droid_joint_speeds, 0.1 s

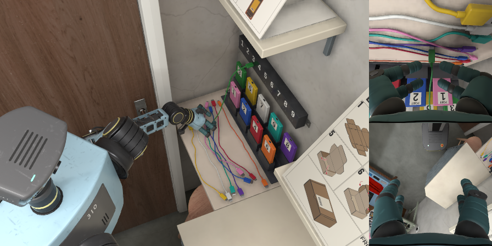R joints 150 29 -103 96 144 -103 -23, 330 -82 565, 0 0 -100, 0 100 0, 112, tips 19 -66 131, 19 66 131, -19 66 131, -19 -66 131. L joints -45 2 63 99 50 -35 -104, 96 671 46, 41 58 -70, -81 58 1, 26, tips 19 21 109, 19 -21 109, -19 -21 109, -19 21 109. Torso joints 849. Base. Camera 502 -124 1240, -34 50 -80, 87 49 -6

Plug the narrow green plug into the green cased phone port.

[0.00, -0.01, 0.00, 0.00, 0.00, 0.00, 0.00, 0.00, 0.000, 0.000, 0.000, 0.000, 0.000, 0.000, 0.000, 0.000, 0.000, 0.000, 0.000, 0.000, -0.05, 0.33, -0.08, -0.49, 0.95, 0.12, -0.77, 0.76, 0.000, 0.000, 0.000, 0.000, 0.000, 0.000, 0.000, 0.000, 0.000, 0.000, 0.000, 0.000, 0.000, 0.000, 0.000, 0.00]
